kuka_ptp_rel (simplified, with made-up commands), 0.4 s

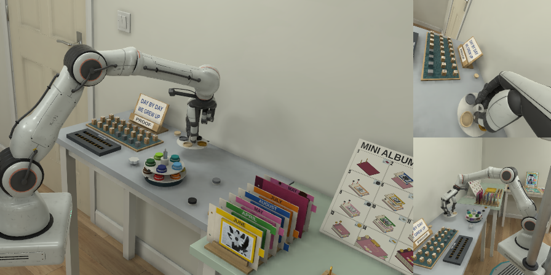R joints -21 28 79 18 72 -98, 617 352 886, 0 -1 -100, 11 99 -1, 17, tips 22 45 177, 34 82 178, 9 84 178, -14 60 80, -31 59 73. Torso joints 341. Base. Camera 333 -1245 1595, 19 90 -40, 98 -17 8

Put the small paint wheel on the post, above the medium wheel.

PTP_REL {A1 -0.65, A2 -9.27, A3 11.51, A4 0.96, A5 -14.11, A6 19.15}
GRIP(2.4)
SET_little({little_x -0.7, little_y 0.2, little_z -1.1})
